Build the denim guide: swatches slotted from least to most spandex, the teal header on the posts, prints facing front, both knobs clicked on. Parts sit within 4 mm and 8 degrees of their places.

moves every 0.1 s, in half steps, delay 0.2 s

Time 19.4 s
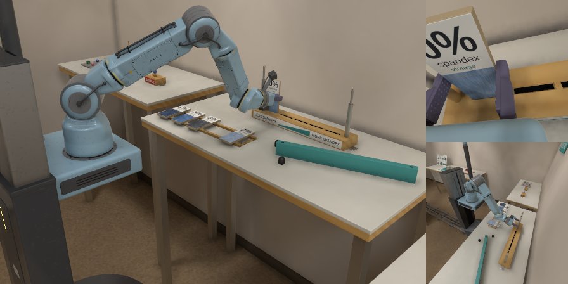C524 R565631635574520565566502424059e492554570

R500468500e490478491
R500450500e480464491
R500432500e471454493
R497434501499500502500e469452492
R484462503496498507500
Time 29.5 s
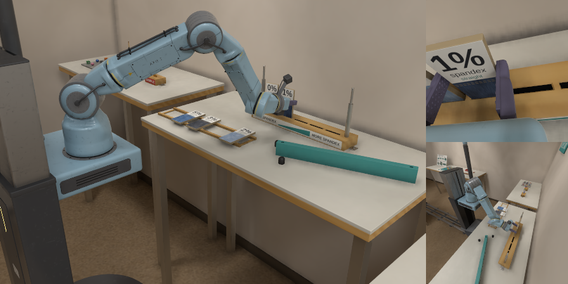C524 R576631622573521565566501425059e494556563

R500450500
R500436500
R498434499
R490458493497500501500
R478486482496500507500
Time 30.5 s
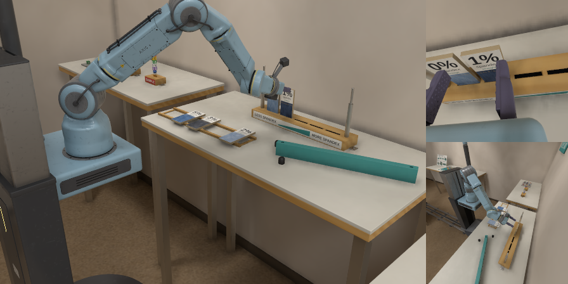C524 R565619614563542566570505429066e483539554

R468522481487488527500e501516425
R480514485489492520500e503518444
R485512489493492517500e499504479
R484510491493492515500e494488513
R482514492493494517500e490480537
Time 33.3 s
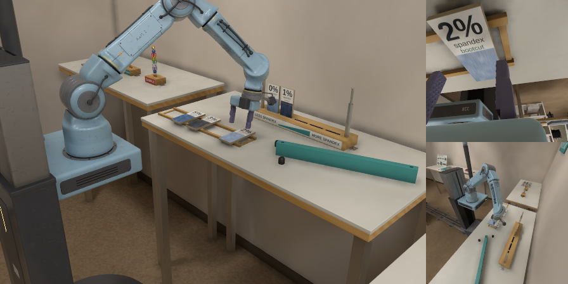C524 R530643590485598485570500428066e474540597

hold
R503514499
R504528499501500503500
R504538501
R502538501500498500500
R500530500
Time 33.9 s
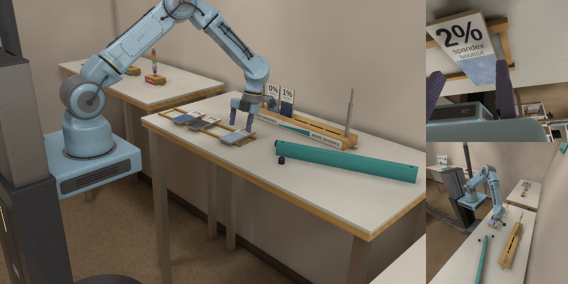C524 R530647590484598486569501428066e477544598

R497518501500500500460e508508496
R497508503500500500460
R497502503500500500460
R499500502500500500460
R500500500500500500490
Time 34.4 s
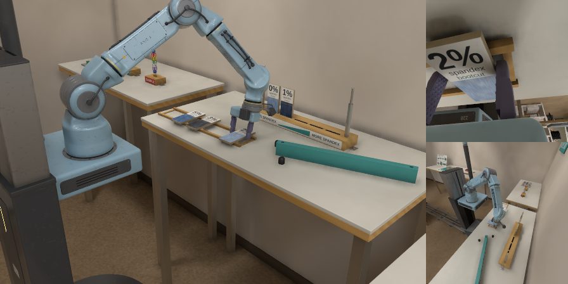C524 R530653591484598485570500429056e478546598

R501500498500500500490
R500500500500500500490
hold
R500500500
hold
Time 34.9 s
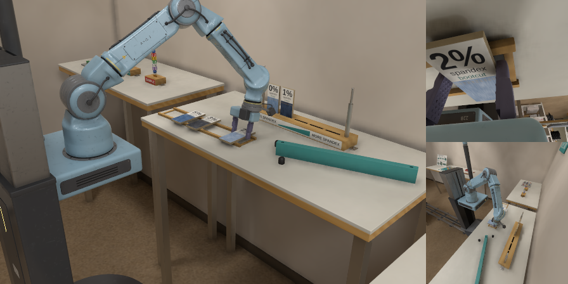C524 R530653591484598486570501429055e478546598

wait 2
R500494500
R502484501503500499500
R506470500511500497500
R513460500522498497500
R523452501536496493500
R532450504550496489500
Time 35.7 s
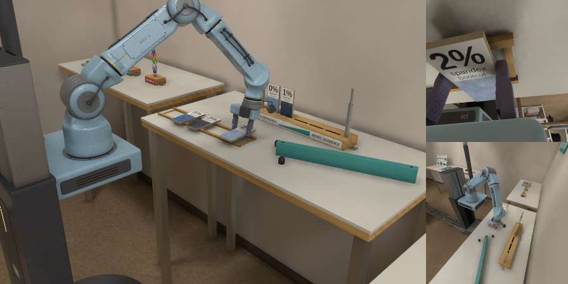C524 R531647591486599493570505429055e477541593

R537448503561496488500
R541446505566494485500
R544446506567494482500
R548448509563496480500
R557454512555504472500
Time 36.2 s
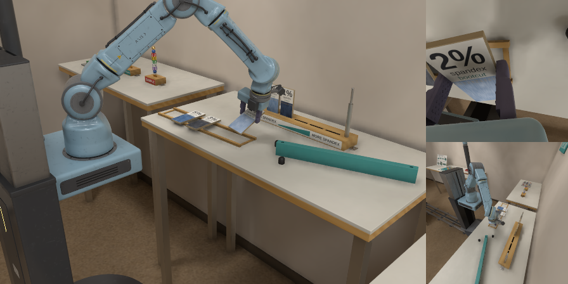C524 R540635592496592540575529440055e479535564

R566464517546512462500e513516416
R571478521535518457500
R573488521525522455500
R565494521517522459500
R551494517513520466500
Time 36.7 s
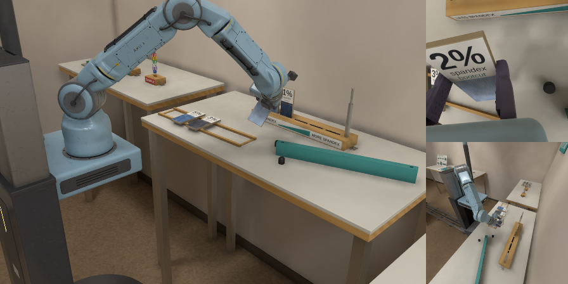C524 R557625596526564572580527447055e483539544

R542496514511516474500
R538496512510514476500e517548447
R540496513511514474500e518552449
R542494512512516475500e520540483
R544494519511516474500e521522526
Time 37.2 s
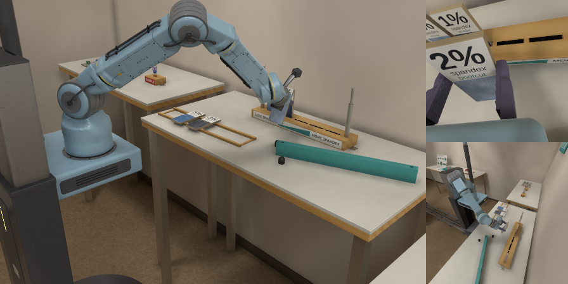C524 R570623600554545572576512436055e487550531

R546496519511516474500e521514551
R546500519510514476500
R543502524506512481500
R534506526504506489500
R524508523
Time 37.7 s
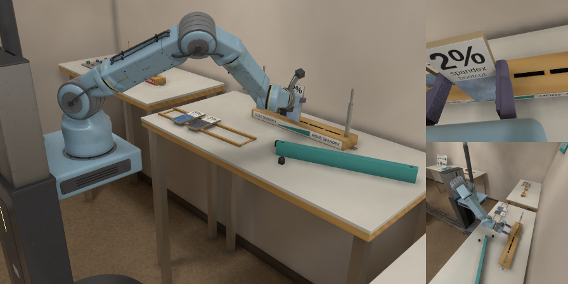C524 R582622604571524566568502426055e493556541

R516506516
R509502511
R504502506
hold
R500500500
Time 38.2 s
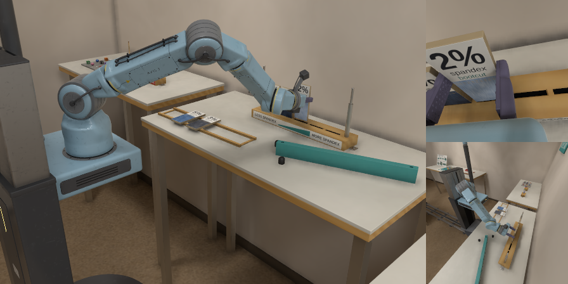C524 R587624609573521565567500425055e495560544

hold
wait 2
R497500501
R497504503
R497508503
R499510502500502500500
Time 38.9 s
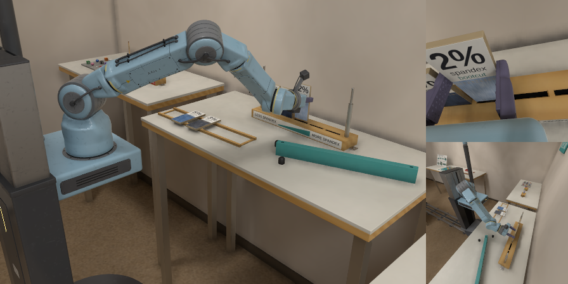C524 R587624609573521565567500425055e495560545

R500510500
R500510500
R500510500
R500510500
R500510500
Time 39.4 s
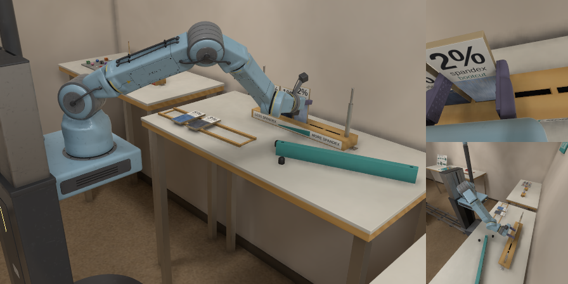C524 R587627610573521565566500425055e496562545

R500512500
R500510500
R500510500
R500510500
R500510500
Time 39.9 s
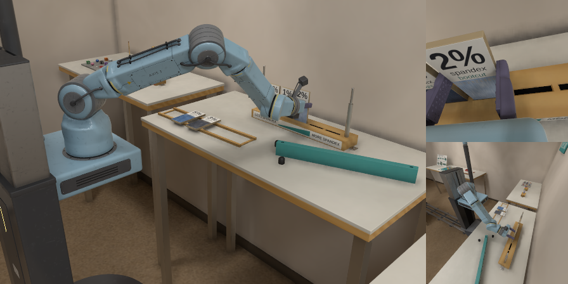C524 R587630609573521565566500425055e497563546

R500508500
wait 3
R500500500500500500510
R501498498500500500504
R501494498
R500488500
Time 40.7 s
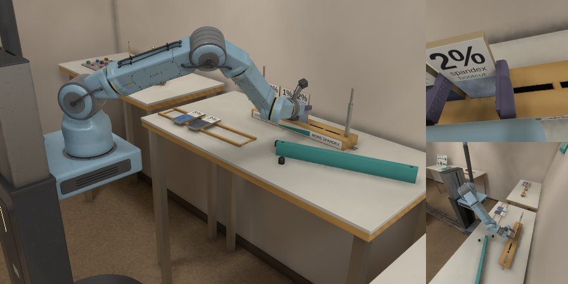C524 R587631609573521565566500425055e497565546

R500470500
R500450500e486470491
R500434500
R499436497
R486458498497500503500
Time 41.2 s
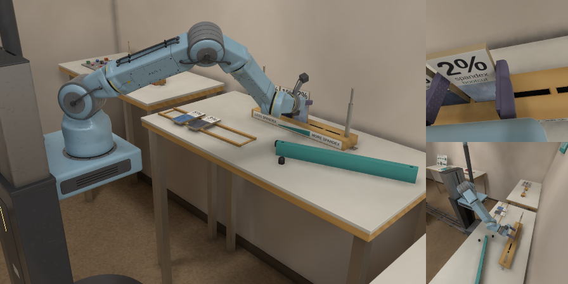C524 R587621609573521565566500425059e494558545

R473486493494498506500
R447506489489496513500
R426516489486494523507
R416522498481488532500e469460471
R413532508479484538500e477482453
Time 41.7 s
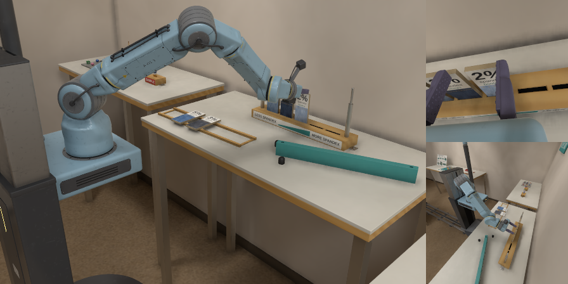C524 R579617608570530565567501426059e487546543

R425532510483484534500e489506442
R446522510488488525500e498520442
R469512505493494517500e499506479
R473510504493494515500e490474530
R468510507493494515500
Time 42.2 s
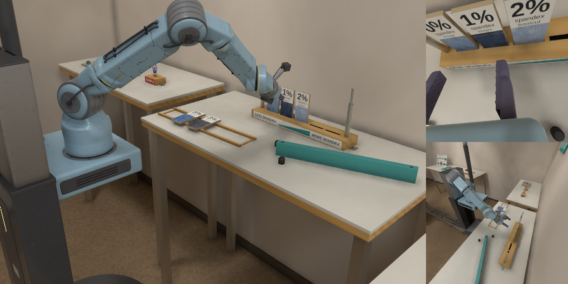C524 R560623609549557566574511434066e484545532

R467512506493494517500
R469512505493494517500
R464512507493492517500
R442522511485490527500
R418530513476486536500
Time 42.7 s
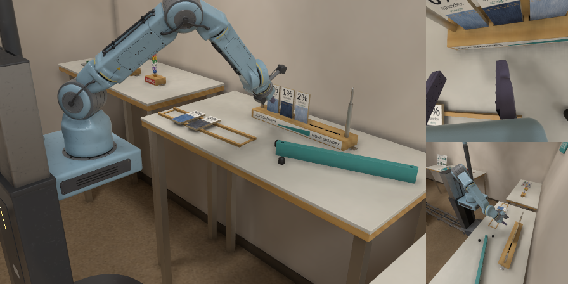C524 R551626611536568564577518438066e480536548

R408530519467490538500
R413530514460496531500
R419530516458500526500
R412532520452502526500e454488609
R407532520446502525500e454496605
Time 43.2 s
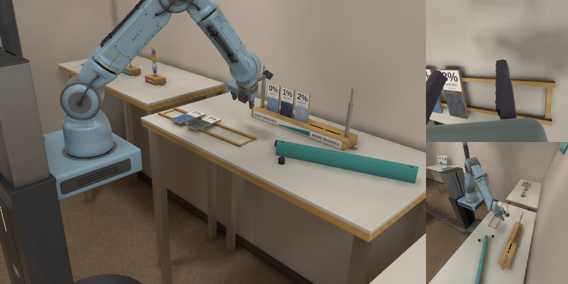C524 R528634615508591541575522437066e471528576

R410530519445502522500e453506607
R414528519447504521500
R426522516454504519500
R443516513466502514500
R466510508479500508500
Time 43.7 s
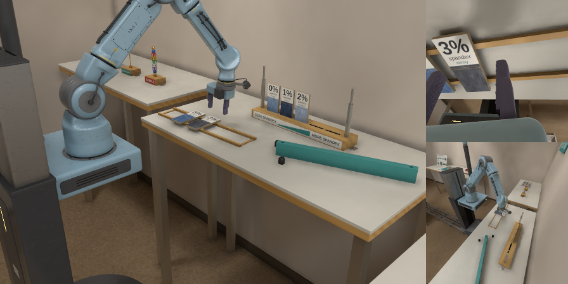C524 R507641619491600499570506429066e458530603

R484506503490500505500
hold
hold
hold
R500514500
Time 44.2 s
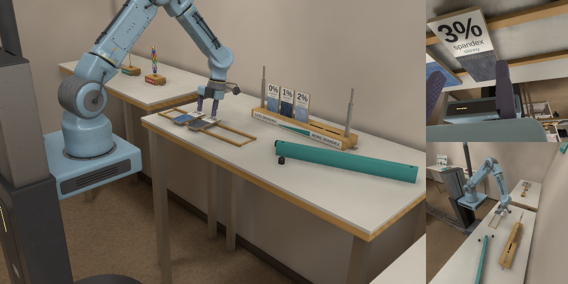C524 R501643620485598485570500428066e456532609

R500530500
R500540500
R498542499
R497532501
R497520503500498500460
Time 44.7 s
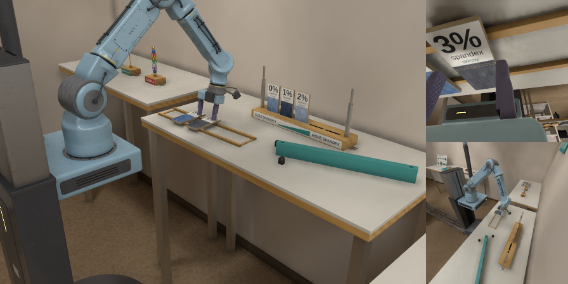C524 R501651620485598485570500428066e459536611

R497508503500498500460
R497502503500500500460
R499500502500500500460
R499500502500500500490
R500500500500500500490
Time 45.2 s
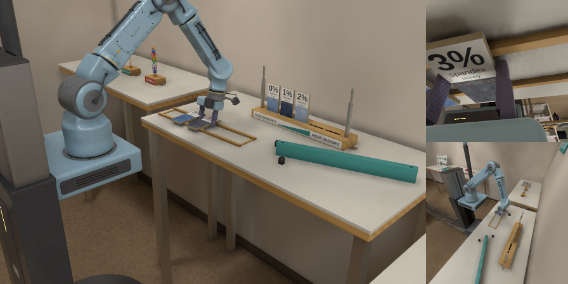C524 R500653621485598485570500429056e460538613

R500500500500500500490
hold
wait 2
R500494500
R503486499502500501500
R513472494511500499500
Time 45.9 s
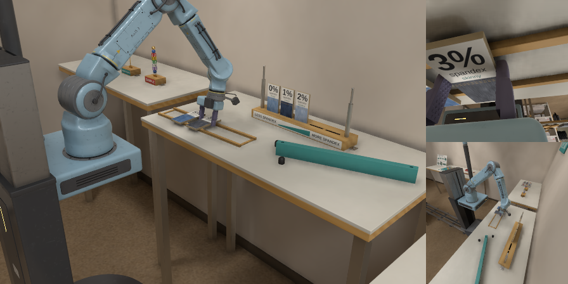C524 R500652621485598485570500429055e460538613

R528462490521498499500
R550454481534496498500
R567452475547496498500e536472407
R579452469558494498500e541484406
R583452470562494497500e547498408
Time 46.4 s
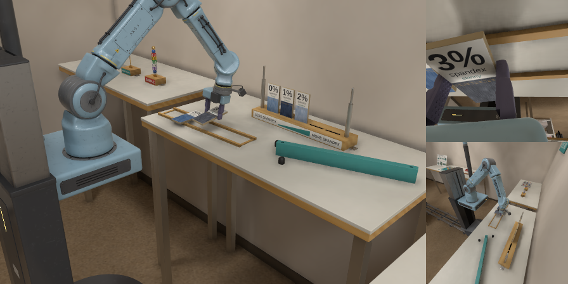C524 R512641616486598515572520434055e465530596

R588450468563494495500e550512409
R588452468561494494500e553522408
R590454468558496489500
R597456466556500484500
R601466467544508474500
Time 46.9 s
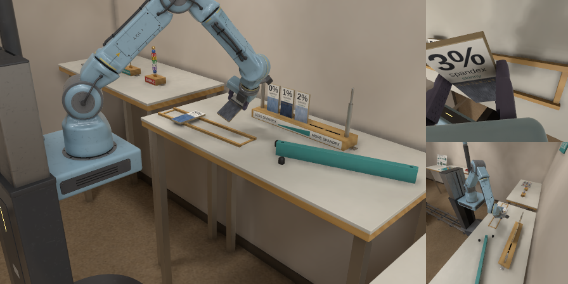C524 R536628608490576564577546457055e478534572

R607478469533520464500
R612488471524530453500
R617492470517536449500
R614494472514536450500
R610494471512536449500
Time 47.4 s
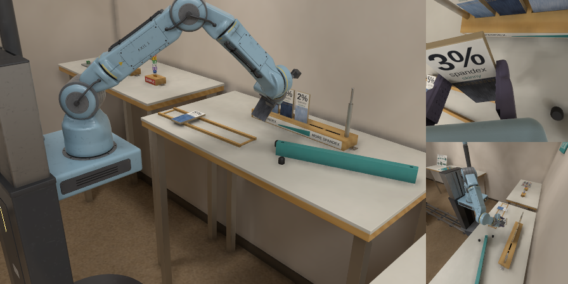C524 R566623599532553578581527449055e486542555

R609496470512538449500
R603496474511536453500
R588500487510528463500
R568504499506520475500
R547508511503512484500
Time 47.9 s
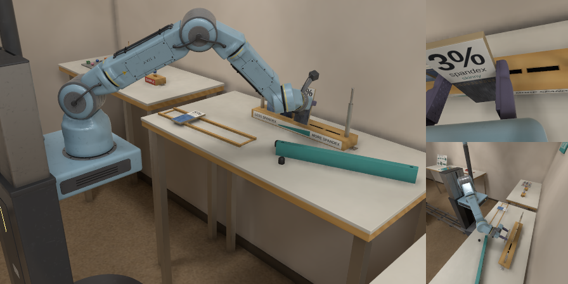C524 R591622593568527568570504428055e493555549

R529510520
R517508520
R508506513
R503504505
hold
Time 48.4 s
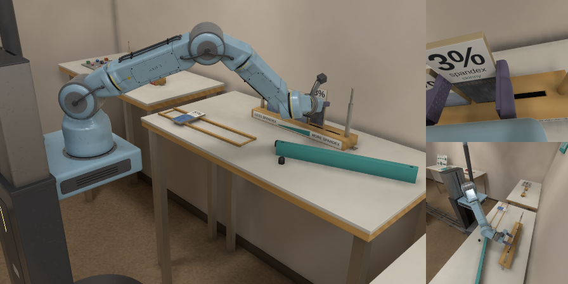C524 R599624596574521564566500425055e497562552

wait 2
R499502502502500501500
R499506504
R497508503
R497510503
R499510504
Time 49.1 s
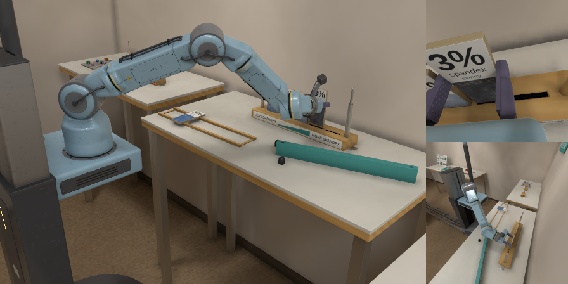C524 R599625597573521565566501425055e497563552

R499512502
R500510500
R500510500501500498500
R500514500
R499514502
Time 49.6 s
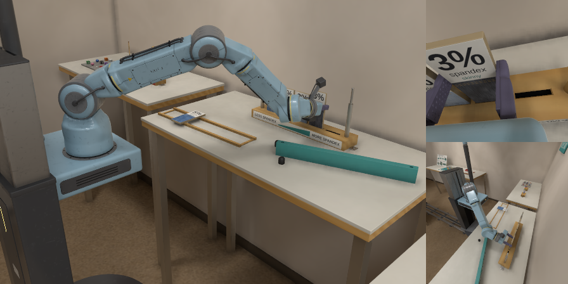C524 R599627597574520565566500425055e498565552

R500510500
R500510500
R500510500
R500508500
R500506500
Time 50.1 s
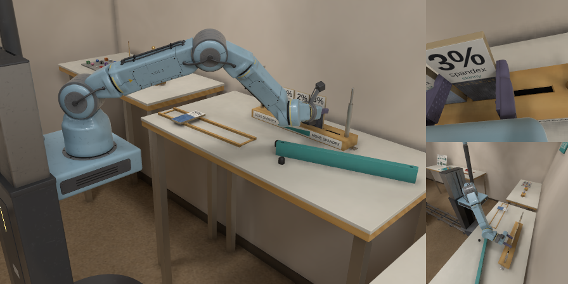C524 R599631597574520565566500425055e499567552

hold
hold
hold
hold
hold
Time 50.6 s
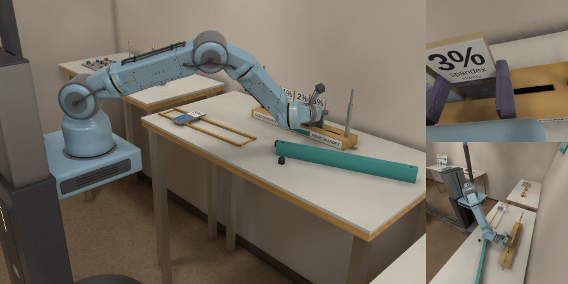C524 R599632597574520565566500425055e499568552

R500498500
hold
hold
hold
hold
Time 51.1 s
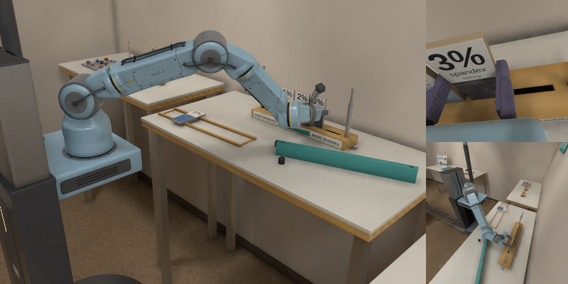C524 R599631597574520565566500425055e499568552

hold
hold
R501500498500500500510
R501498498500500500504
R501496498
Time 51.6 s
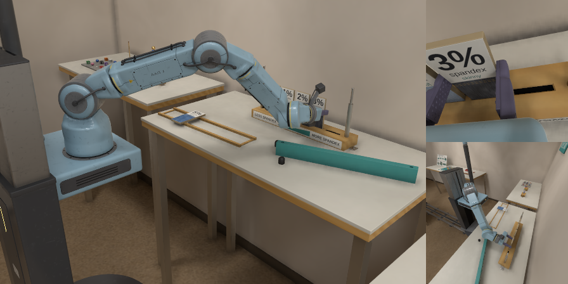C524 R599631597574520565566500425056e499568552

R500488500
R500470500
R500448500
R500436500
R498432499
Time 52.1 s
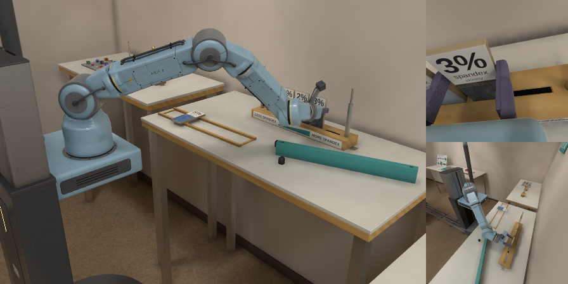C524 R599627597574520565566500425059e498564552

R488458498499500504500
R473486498496498505500
R451504497493496510500
R429508500488494517507
R410516513487488527500
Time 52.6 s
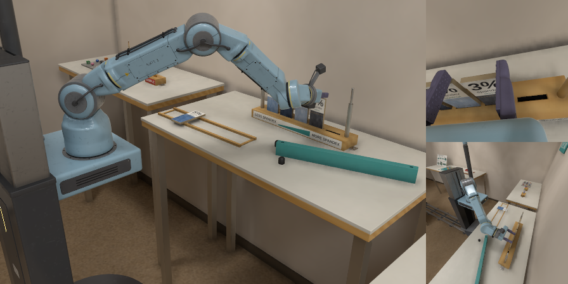C524 R593616596572525565567501426059e492552552

R402524525486482536500
R397530534485478539500
R394530541486474542500
R394532541486472544500
R392532541485472546500
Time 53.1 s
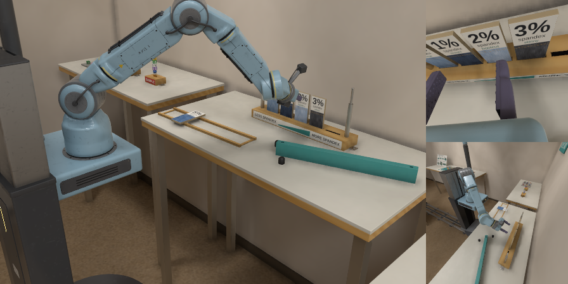C524 R569621602552549570575512435066e483539555

R392528541486474544500
R392528541484476543500
R395530540478482537500
R399528541469488530500
R400528543459496523500
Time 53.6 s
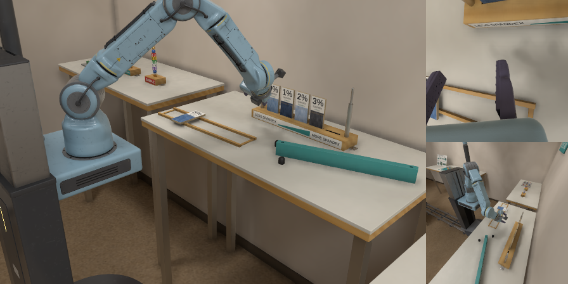C524 R538630614508574567579536451066e477533568

R405526541455502515500e445472587
R409524540454504512500e440478588
R417522534456504511500
R419522535457504509500
R419520535457504509500
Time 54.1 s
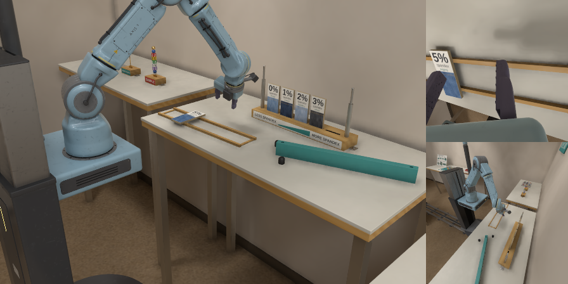C524 R513637624495594534574526438066e463527591

R417520534457504509500
R415520536455504511500
R422518534459504510500
R439514526468502507500
R464508514480502504500
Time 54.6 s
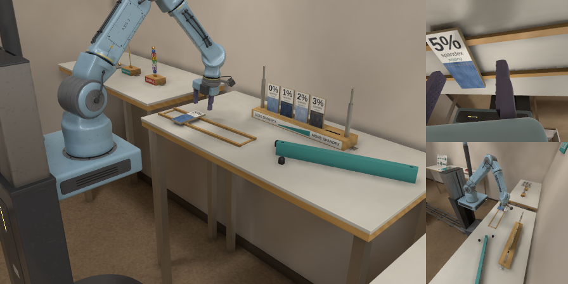C524 R490642633487599495570505429066e445530617

R486502506
hold
hold
hold
R500516500
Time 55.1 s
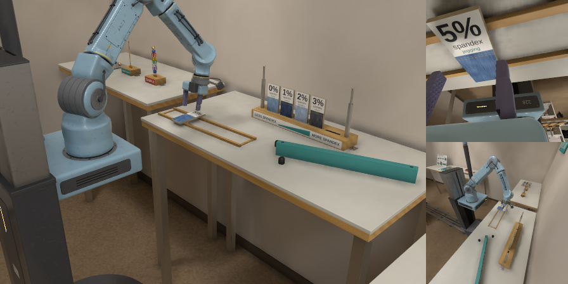C524 R486643635485598486569500428066e441532622

R500530500499498502500
R499540502
R499542502
R497534501
R497520503500500500460
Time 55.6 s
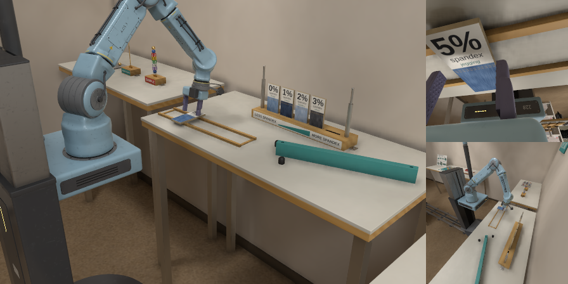C524 R486652635485598485570500429066e444537625

R497508503500500500460
R497502503500500500460
R497500501500500500460
R500500500500500500490
R500500500500500500490
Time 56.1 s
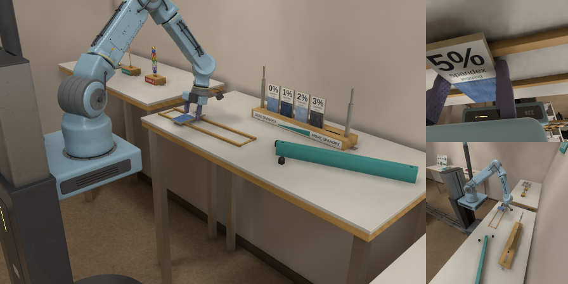C524 R485653636485598485570500429055e444539626

R500500500500500500490
hold
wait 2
R500492500
R503484499502500501500
R513476492506498500500
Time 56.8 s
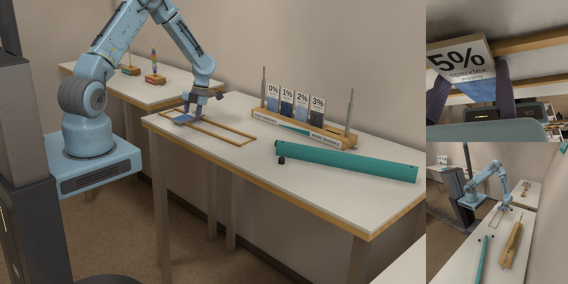C524 R485652636485598485570500429055e444539626

R528468484515498499500
R548462476526498498500
R564460466534496498500
R574464459540496498500e561470408
R579466456543496497500e560480412
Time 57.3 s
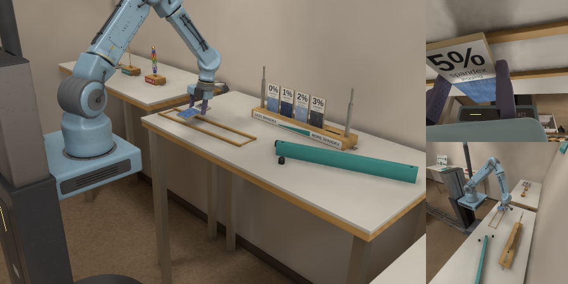C524 R496643630486599506572515432055e451531613

R581466457545496498500e561488408
R581466459545496498500
R582464455545494496500
R582464453546494496500
R584464454545496496500
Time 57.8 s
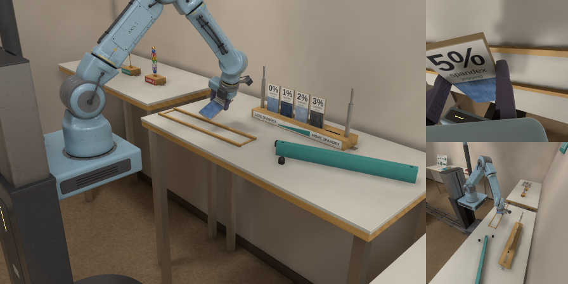C524 R516635619487590542575536444055e467528588

R589464453545496496500
R591466454541498490500
R597472454535504484500
R599482452527514475500
R602490457519522468500
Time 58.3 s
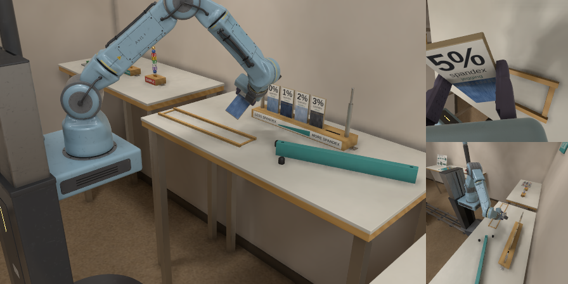C524 R544625605495566575580548463055e482537565

R604494458514526464500
R609498455510528461500
R606498457508528461500
R606496457508528461500e524540459
R605496456510530461500
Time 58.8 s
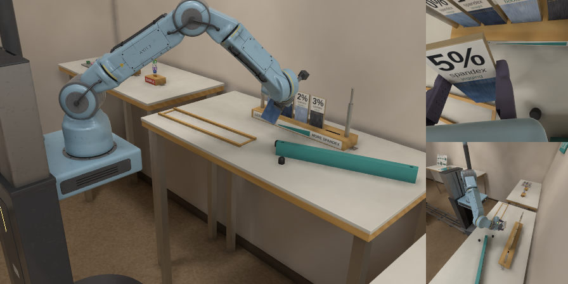C524 R573623593535552578582525448055e488546554

R605496454510530461500
R601496459508528463500
R598496462509526465500
R584500475507522473500
R566504492504516480500
